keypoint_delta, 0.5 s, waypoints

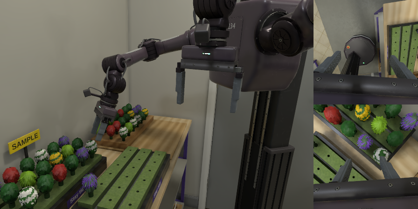R -226 353 797, -34 92 -18, -48 0 88, 62. L 112 129 477, 0 100 0, -88 0 48, 110. Base. Camera 546, 1 28 96, 100 -2 0

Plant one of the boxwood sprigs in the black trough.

R473516691501501499500501498 L500500502499500498499499498 B500500500
